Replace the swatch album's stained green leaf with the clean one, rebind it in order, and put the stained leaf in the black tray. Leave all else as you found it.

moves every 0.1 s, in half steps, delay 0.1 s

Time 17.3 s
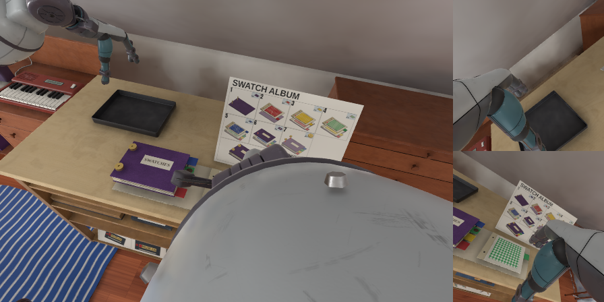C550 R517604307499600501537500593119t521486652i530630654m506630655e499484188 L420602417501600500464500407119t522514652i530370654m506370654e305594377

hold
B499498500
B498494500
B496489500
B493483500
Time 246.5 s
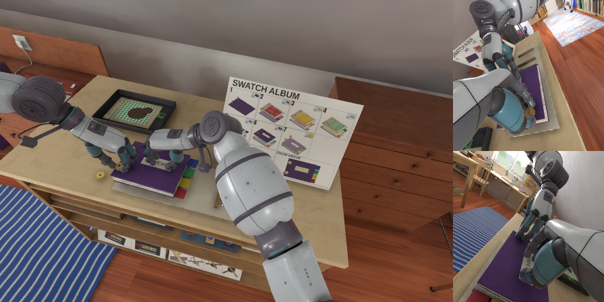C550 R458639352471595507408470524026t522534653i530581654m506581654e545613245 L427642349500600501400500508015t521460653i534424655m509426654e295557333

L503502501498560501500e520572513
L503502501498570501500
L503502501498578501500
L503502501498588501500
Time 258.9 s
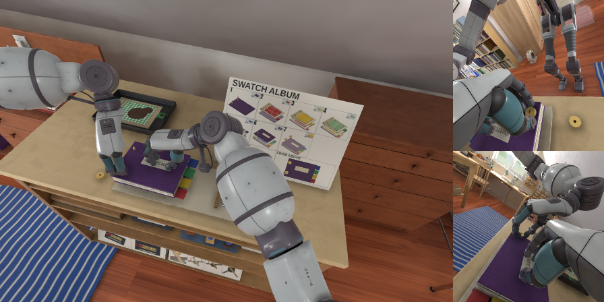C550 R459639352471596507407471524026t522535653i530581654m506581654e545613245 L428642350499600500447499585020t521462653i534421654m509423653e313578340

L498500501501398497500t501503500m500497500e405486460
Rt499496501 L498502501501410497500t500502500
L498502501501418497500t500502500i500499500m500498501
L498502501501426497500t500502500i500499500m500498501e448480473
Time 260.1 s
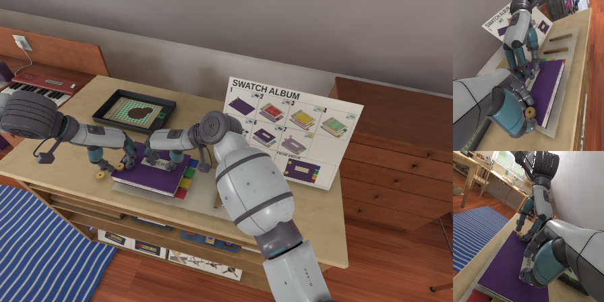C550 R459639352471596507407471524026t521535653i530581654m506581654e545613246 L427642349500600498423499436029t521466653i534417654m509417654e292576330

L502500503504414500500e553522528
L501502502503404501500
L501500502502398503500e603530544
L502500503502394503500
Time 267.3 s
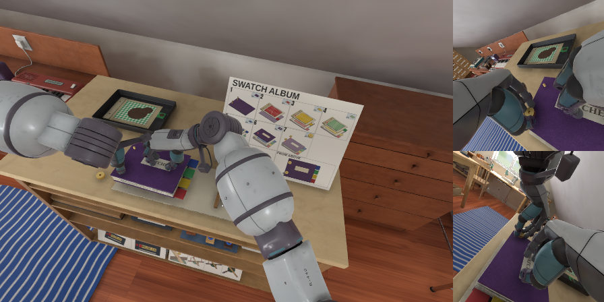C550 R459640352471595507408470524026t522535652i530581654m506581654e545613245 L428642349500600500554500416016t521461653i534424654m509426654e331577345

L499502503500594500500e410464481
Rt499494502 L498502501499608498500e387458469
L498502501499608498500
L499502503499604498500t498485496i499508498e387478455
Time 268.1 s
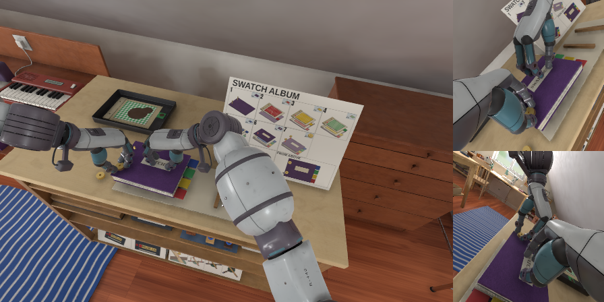C550 R459639352471596507407470524026t521535654i530581654m506581654e545613245 L427642349498600501424499435014t523460653i534424655m508427654e295565333

L501502502496566498500e478472488
L501502502496560498500t497486495e492466495
Rt500494500 L501502502496558498500
L501502502499558498500
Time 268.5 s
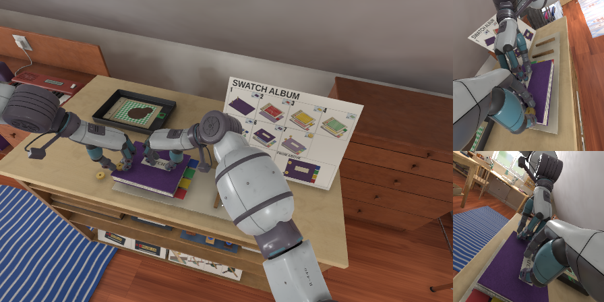C550 R459639352471596507407471524026t521535654i530581654m506581654e545613245 L427642349499600500403499477014t523459653i534424655m508427654e292560331

L501502502499556498500e511498507
L502502499498556501500e519518512
L503500498498558501500e519548512
L504500500497566499500t496487496i498508497m501504498e527574514
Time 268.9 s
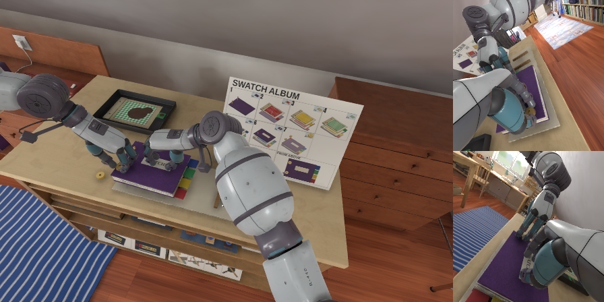C550 R459639352471596507407471524026t522535653i530581654m506581654e545613246 L427642349500600501402500519014t523460653i534425655m508427654e295564333

Rt499495501 L503502501498578501500
L501502502498588501500
L501500502498598501500
L500500500499606503500e597516538
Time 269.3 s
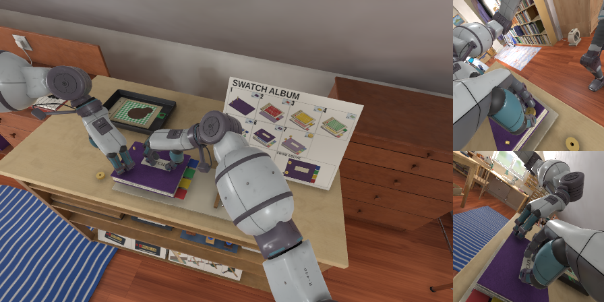C550 R459639352471596507407471524026t522534653i530581654m506581654e545613245 L428642350501600500433501574014t522459653i534424655m509427654e308575338

Rt499496502 L500500500500610504500
L500500500500600504500t497491497i499506498m500503498e603496533
L500500500499558506500t499497499i500502499m500501499
L498500501500520504500t501500500i500499500m500499500
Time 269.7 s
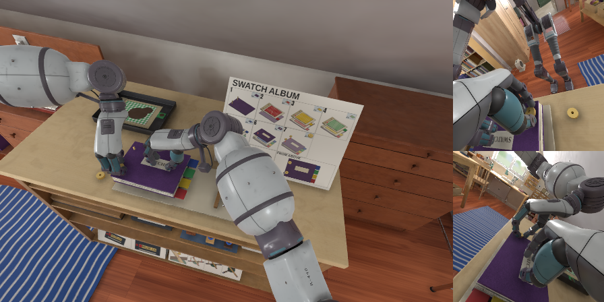C550 R459639352471596507408470524025t522536653i530581654m506581654e545613246 L428642349501600500492501600015t522460653i534423655m509427653e326575344

R498500501500500500500 L498500501502490499500t500501500
L498502501501488497500i500499500m500498500
Lt499501500i500499500
Rt499497500 Lt499503500i500496500m500496500
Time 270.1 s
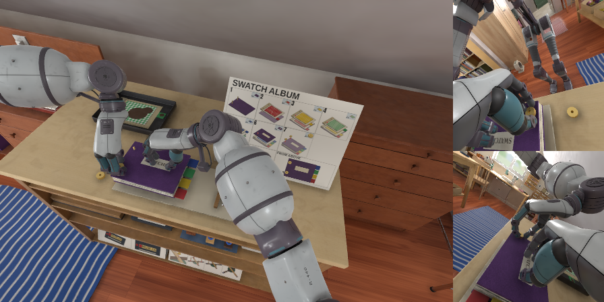C550 R458639352472596506407471524027t521533654i530581654m506581654e545613246 L428642349503600500488500599018t523461653i534422655m508425654e324575344

Lt499506500i500494500m500491501
L498500501t499506500i500496500m501490501
Rt499497500 Lt499503500m501495501
R500506500
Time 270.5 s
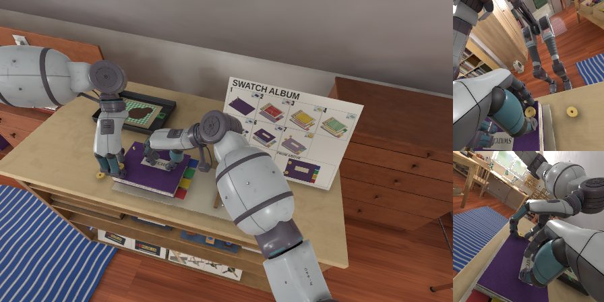C550 R459639352471596506407471524027t521533654i530581654m506581654e545613246 L428642350502600500488500599031t522467653i534417655m509416655e324575344

R501510502 L500502500500494500500i499500500m500501500
Rt499498500 L502502499499460503500m500501500e469496491
L501502502499418506500
L498500504499398503500e407496468
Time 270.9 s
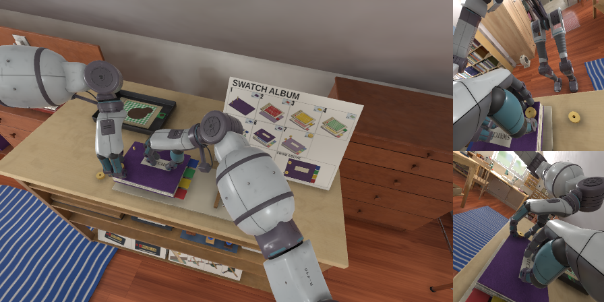C550 R459639352471596506407471524026t522535653i530581654m506581654e545613246 L428642349499600500459499591030t521467653i533417655m509417655e317575342

L496500500499394498500e401488463
L498500501501402497500
R500508500 L500500500501414497500
L502500499500422496500e439478470
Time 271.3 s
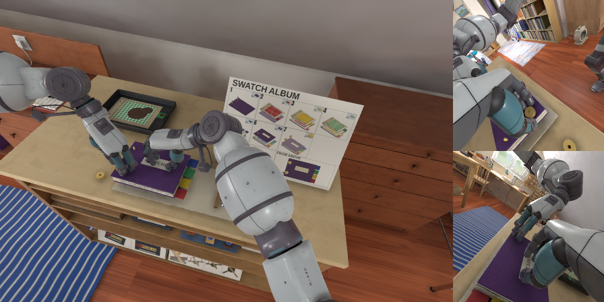C550 R459639352472596506407471524027t521534653i530581654m506581654e545613246 L428642350498600500409498540030t521467653i533417655m509417655e300572335

L500500500501430494500
Rt499498501 L498500501502436496500
L498502501502438499500
L500502500502438499500
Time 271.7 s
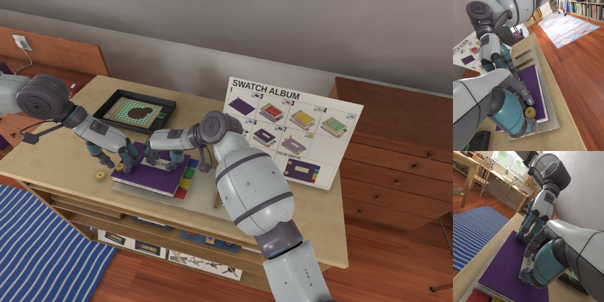C550 R459639352472596506407471524026t521535653i530581654m506581654e545613246 L427642349499600499400499491030t521467653i533417655m509417655e292568331

L500500500502438499500
L500500500502438499500
L501500502502436499500
L503500501502428499500
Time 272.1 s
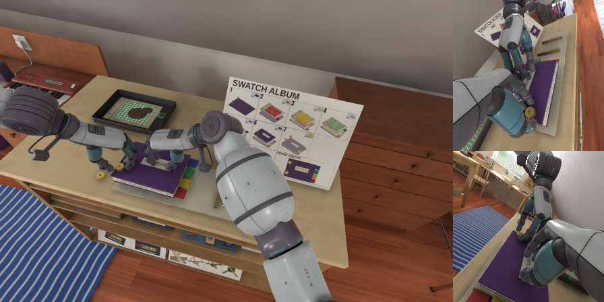C550 R459639352472596506407471524026t521535653i530581654m506581654e545613246 L427642349500600498416499446030t521467653i533417655m509417655e291570330

L503502501503422501500
L501500502503416501500
L501500502503406501500e578522538
L501502502504398502500
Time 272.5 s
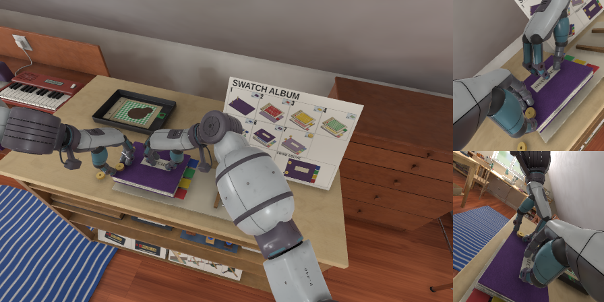C550 R459639352472596506407471524026t521535653i530581654m506581654e545613246 L427642349502600498465499406030t521467653i533417655m509417655e301576336

Rt500497500 L504500502502394503500e620528545
L503500501502402503500t500497500i500504500m500504500
L502500499503416505500t500494500i500507500m500508500e601530526
L502502499501426506500t500491500i500510500m500506500e589500525
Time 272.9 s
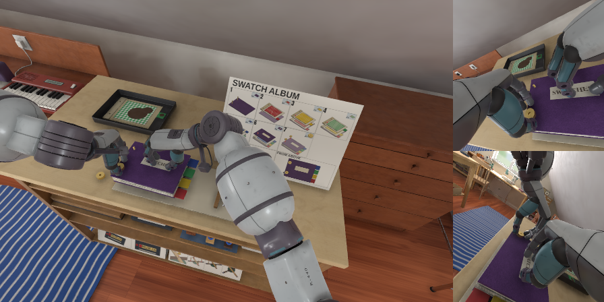C550 R459639352472596506407471524026t522535653i530581654m506581654e545613246 L427642349503600500535499407025t521465653i533420655m509420655e323583342

L501500502500444504500t500501500i500505500m500506500e568466521
L502498503500472504500t501500500i500501500m500501500
Lt502493498i500502498m499503498
L499502503501500502500t502485496i499504498m499505497
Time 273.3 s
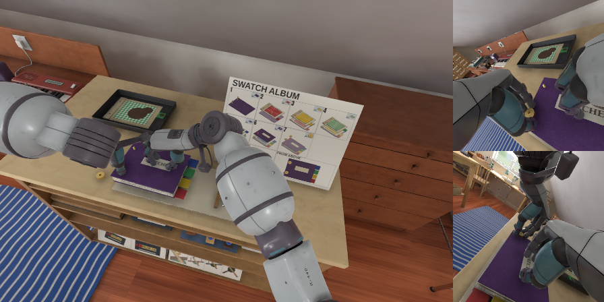C550 R459639352472596506407471524026t521535653i530581654m506581654e545613246 L428642349501600500558499419020t521464653i533424655m509425655e331579345

Lt502482495i499506498m499507497
Rt500497501
L499500503i499506498
L499500503500524500500e480482498
R498510501 L499500503500568500500
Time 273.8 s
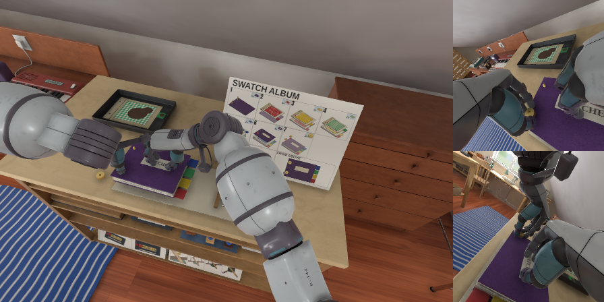C550 R459639352472596507407471524026t521535653i530581654m506581654e545613246 L428642349501600500556500417016t520462653i533425654m508426654e330578345

L499500503500598500500e399460478
L497500502499608498500
Rt500497501 L499502503499606498500t497487496i499507498e385470459
L501502502499604498500
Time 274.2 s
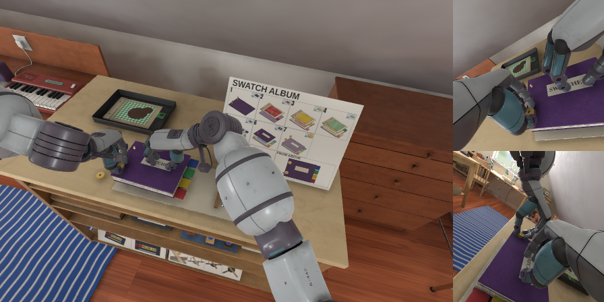C550 R459639352472596507407471524026t521535653i530581654m506581654e545613246 L427642349499600500488500401013t526459652i533424654m508428653e308570339

Rt500498501 L501502502498590497500
L501500502498560497500t494488497i499509498m501503499e440488472
L503500501500536496500
R503502501500500500500 L503502501500490500500t492488496
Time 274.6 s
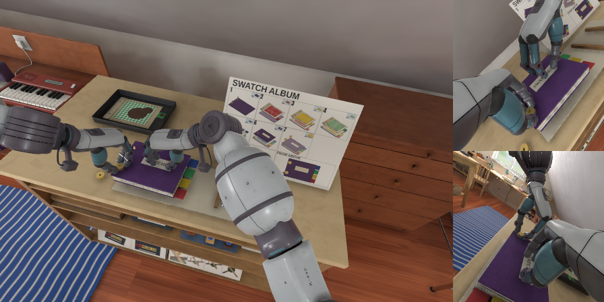C550 R459639352472596506407471524026t521535653i530581654m506581654e545613246 L427642350499600500437500422013t526460653i534424655m508428653e296567333

R501502502t501497501
hold
hold
hold
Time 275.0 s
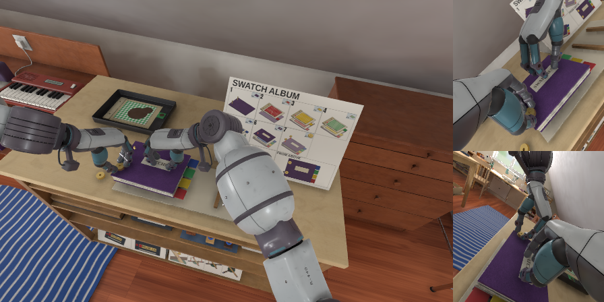C550 R459639352472596506407472524026t522535654i530581654m506581654e545613246 L427641349499600500443500418014t522460653i534425655m508427654e298568334

Rt500498500 Lt497492498i499505498m500502499
L501504502500498500500t500498500i500501500m500501500
Lt500501500i500499500m500499500
L499502503500498500500
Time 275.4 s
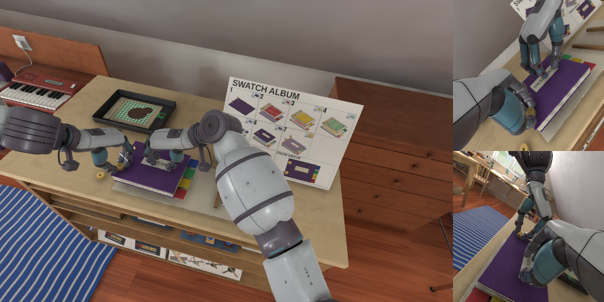C550 R459639352472596506407471524027t522534654i530581654m506581654e545613246 L427641349499600500444500417015t522461653i534424655m508427654e298568335

L498502501499494498500t500501500i500499500m500498500
L500500500499490498500i500499500
Rt499499500 L500498500500490500500t500503500i500496500m500496500
L501498502500488500500t499506500i499493500m500491500
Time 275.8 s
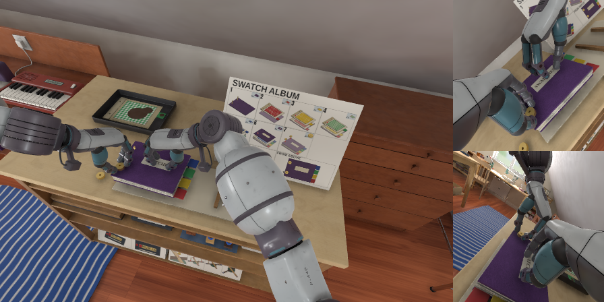C550 R459639352472596506407471524027t522534653i530581654m506581654e545613246 L427641349500600500448500414018t523462653i534422655m508425654e299569335

L501498502500488500500i499494500
L500498500500490500500t499503500i500497500m501495501
L500498500500490500500
L500498500500488500500
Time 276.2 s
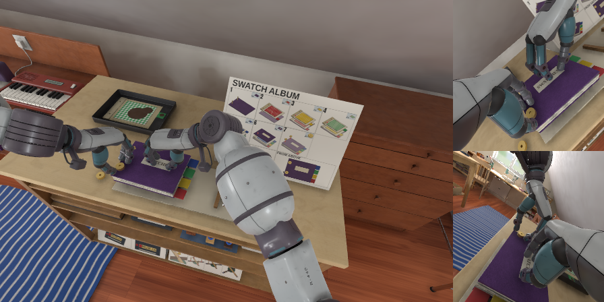C550 R459639352472596506407471524026t522535653i530581654m506581654e545613246 L427641349500600500456500410031t522467653i534416655m509417654e301569336

L500498500501488502500i500501500
L501498502501490502500
L501498502500490500500
L500498500500488500500
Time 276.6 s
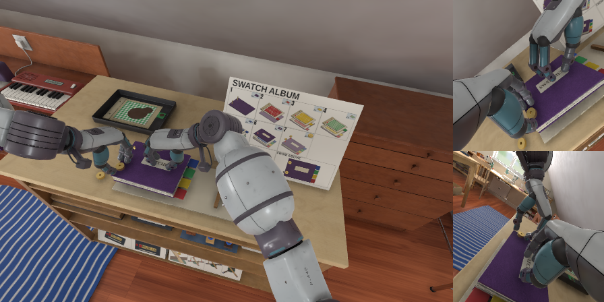C550 R459639352472596506407471524026t521535653i530581654m506581654e545613246 L427640350500600500464500407030t521468653i534417655m509417655e303570337

L500496500500488500500e513494506
L500494500500490500500
L497484502
L488474500500496500500
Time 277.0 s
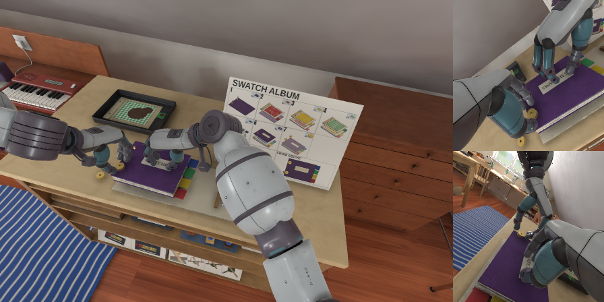C550 R459639352472596506407471524026t521535653i530581654m506581654e545613246 L427639349500600500471500404030t521468653i534417655m509417655e304569337

L465480501500486500500
L439494500500474500500e468494482
L424504503501468502500e456498478
L418506501501468502500e455502474
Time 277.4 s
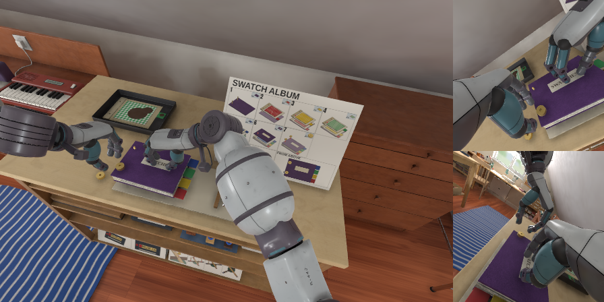C550 R459639352472596506407471524026t521535653i530581654m506581654e545613246 L418635350501600500485500401030t521468653i534417655m509417655e297567334

L421510502498466501500e455504474
L428518502498468501500e462506477
L447538502499478503500
L468556501499490503500
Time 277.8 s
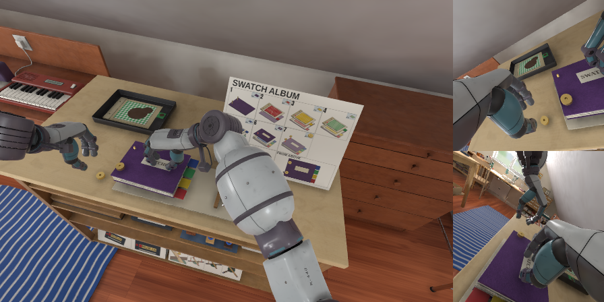C550 R459639352472596506407471524026t521534653i530581654m506581654e545613246 L401639350501600500508500400030t521468653i534417655m509417655e288569329

Rt499500500 L485554502
L496540500500498500500
L500522500
hold
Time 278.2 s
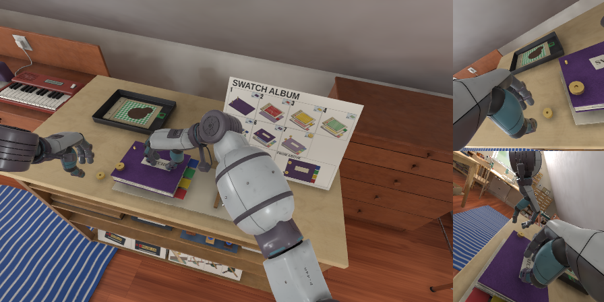C550 R459639352472596506407471524026t521535653i530581654m506581654e545613246 L398649350500600500511500401030t521468653i534417655m509417655e287574328

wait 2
Rt500499500
L503502501
L513508501
L524516504e527504516
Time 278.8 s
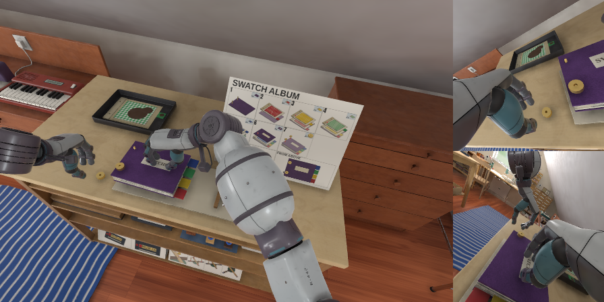C550 R459639352472596506407471524026t521535653i530581654m506581654e545613246 L399649350500600500511500401030t521468653i534417655m509417655e289574328

L531524504e534508521
L534528505e534512521
Rt500500501 L523532502
L511528503
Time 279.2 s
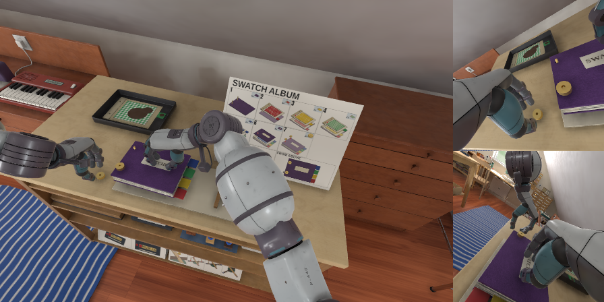C550 R459639352472596506407471524026t521535653i530581654m506581654e545613246 L405655351500600499511499401030t521468653i534417655m509417655e296577332

L501526502
L500522500
L500514500
hold
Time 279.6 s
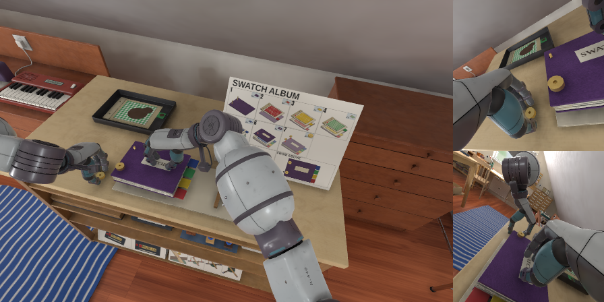C550 R459639352472596506407472524026t521535654i530581654m506581654e545613246 L406660351500600500511500401030t521468653i534417655m509417655e297579333

hold
Lt500499500i500502500m500502500
Rt499499499 Lt500495500i500506500m500506500
Lt500492500
Lt500490501i500506500m500506500
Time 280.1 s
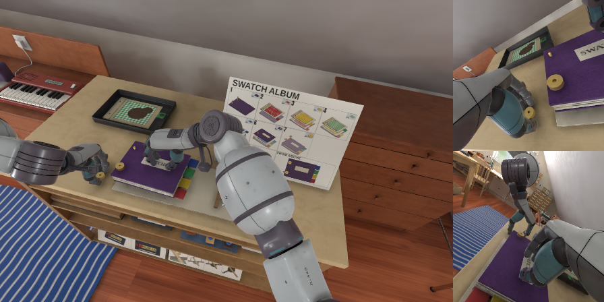C550 R459639352472596506407472524026t521535653i530581654m506581654e545613246 L406660351500600500511500401024t522465653i534421655m509420655e297579332

Lt500497501i500506500m500506500
Rt500499500 Lt500499499i499502499m500502499
Lt500495497i499504498m499504497
Lt501488496i499504498m499505497
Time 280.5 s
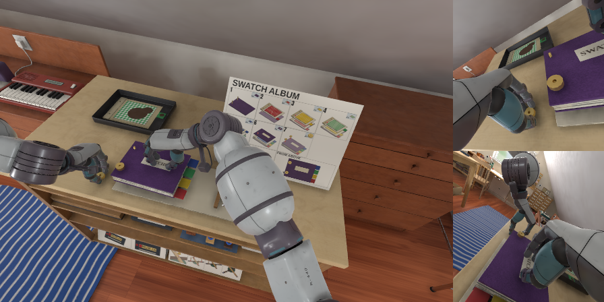C550 R459639352472596506407471524026t521535653i530581654m506581654e545613246 L406660351500600500511500401018t521463654i534425655m509423655e296579332

Rt500499501
Lt501488497i499505499m500506498
Li499506498
hold
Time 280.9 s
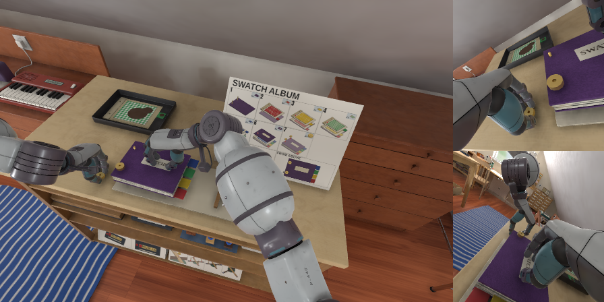C550 R459639352472596506407471524026t521535653i530581654m506581654e545613246 L406660351500600500511500401016t521460653i534425655m509424654e297579332

hold
L500482500
L500462500500498500500
L501450502500488500500e510476508
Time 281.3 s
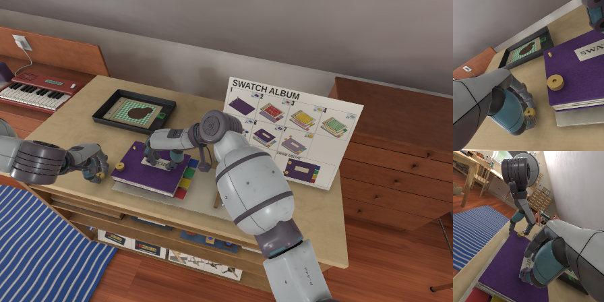C550 R459639352472596506407471524026t521535653i530581654m506581654e545613246 L406657351500600500511500401016t521461653i534425654m509424654e296578332

L500450500500476500500e523478514
L503448501501470502500e531484519
L504446502499466503500e534486521
L506450506499464503500e543486523
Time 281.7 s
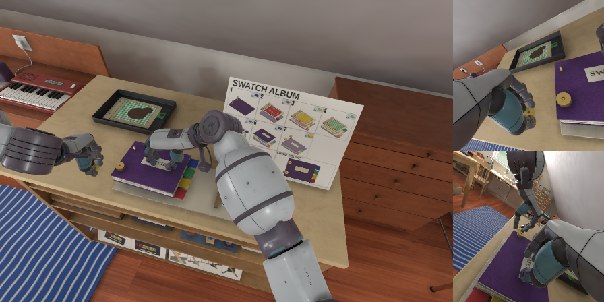C550 R459639352472596506407471524026t521535653i530581654m506581654e545613246 L406646351501600500529500404016t521461653i534425654m509424654e301574336

L517456513500466500500e554470525
L540464527498478501500e567440531
L560470543499488503500e577436532
Rt500499500 L571480550e576464528
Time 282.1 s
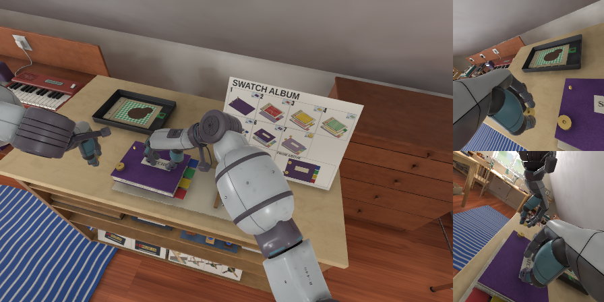C550 R459639352472596506407472524026t521535653i530581654m506581654e545613246 L412637355501600500548499412016t521461653i534425654m509424654e315564342

L571490550e570486522
L555496539e554494516
L535498525t502488497
L517500513
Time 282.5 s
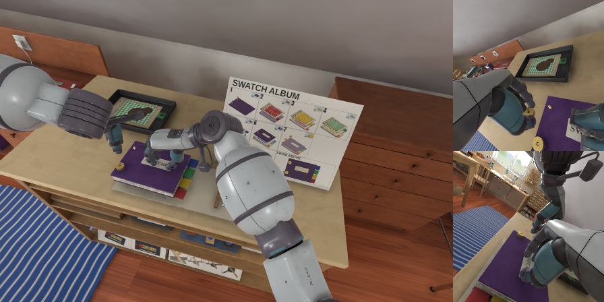C550 R459639352472596506407471524025t522535653i530581654m506581654e545613246 L426635364500600499549500413016t521461653i534425654m509424654e327562345

Rt499498500
Rt499498500
hold
hold
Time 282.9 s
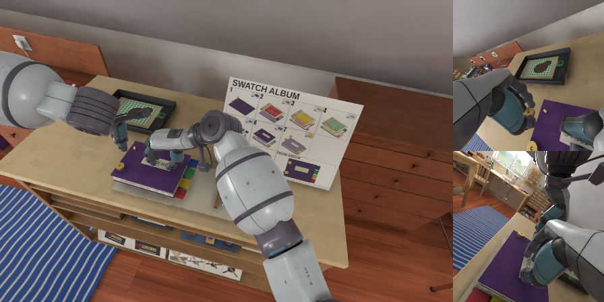C550 R459639352472596506407471524026t521535653i530581654m506581654e545613246 L427635365500600500549500413015t521460653i534425654m509424654e328562345

hold
Rt500498501 L509504506
L517506513
L528510518
L531512519
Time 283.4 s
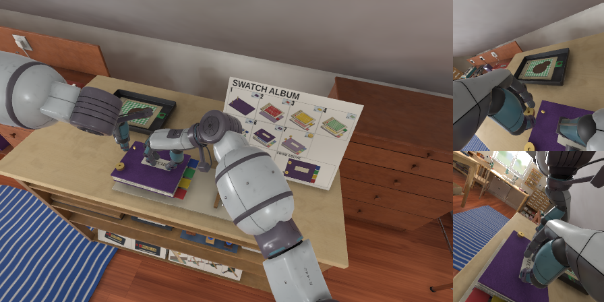C550 R459639352472596506407471524026t521535653i530581654m506581654e545613246 L429636367500600500549500413015t521460653i534425654m509424654e331563346

L520516513
L509516506
L502510503
hold
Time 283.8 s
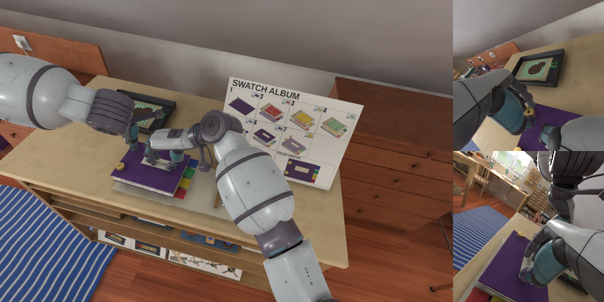C550 R459639352472596506407471524026t521535653i530581654m506581654e545613246 L433639369500600500549500413015t521460653i534425654m509424654e334565347

hold
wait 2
L500502500
L500508500e503496501
L500512500
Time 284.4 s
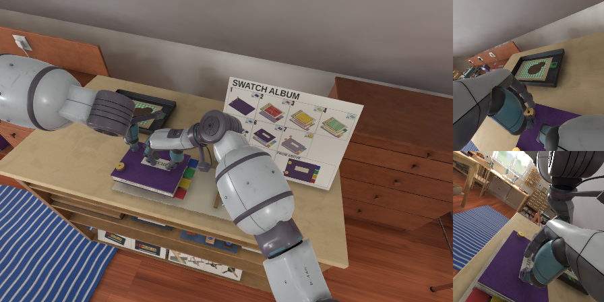C550 R459639352472596506407471524026t521535653i530581654m506581654e545613246 L433640369500600500549500413015t521460653i534425654m509424654e334565347

L500510500
L500510500
L500512500
Rt499498500 L500510500
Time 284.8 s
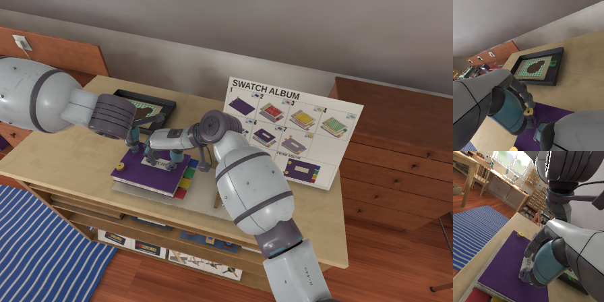C550 R459639352472596506407471524026t521535653i530581654m506581654e545613246 L433642369500600500549500413015t521460653i534425654m509424654e334566347

R501500502 L500500500
Rt500498500
hold
R500500500 Lt503488497
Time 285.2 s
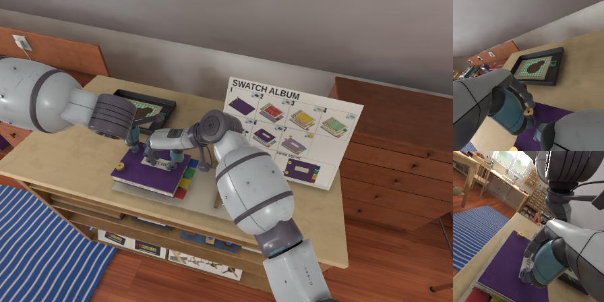C550 R459639352472596506407471524027t521534653i530581654m506581654e545613246 L433641369500600500549500413015t521460653i534425654m509424654e334566347

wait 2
R500504500 L498502501500544500500
R500508500 L498502501500590500500e415482480
Rt500499500 L497502499499606498500e398478472
L497504499499606498500
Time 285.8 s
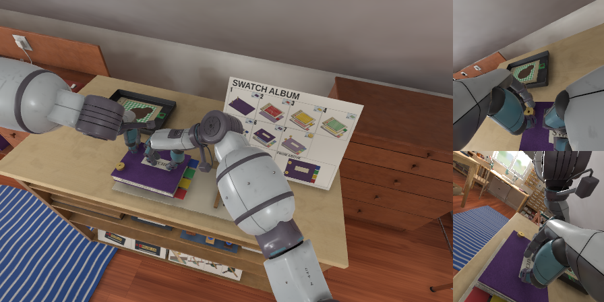C550 R459639352472596507407471524026t521534653i530581654m506581654e545613246 L433641369499600500509500400015t522460653i534425654m509424654e320562343

L497504499499600498500e401490465
L497504499498592497500
L499504498498582497500e442486475
L499504498498572497500e465470482
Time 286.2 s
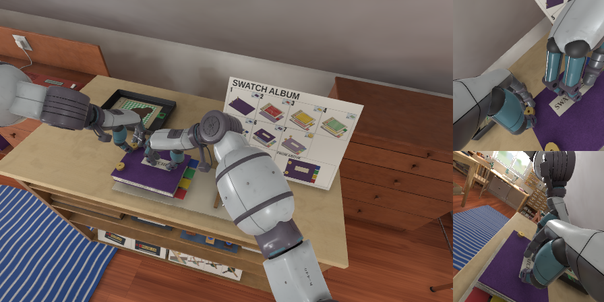C550 R459639352472596507407472524026t521535653i530581654m506581654e546613246 L433641369499600500441499420015t522460653i534424654m509424654e304559338

Rt501500500 L499504498496566498500
Rt501500501 L499504498497562499500
L498504501499558498500
L498504501499556498500
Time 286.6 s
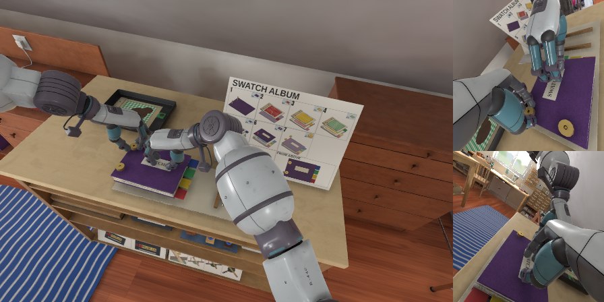C550 R459639352472596507407472524025t521535653i530581654m506581654e545612246 L433641369499600500410499457015t522460653i534424654m509424654e302555336

L498504501497554499500
L501504502497554499500e509536506
L501502502497558499500
Rt501498500 L500502500497564499500t500489496
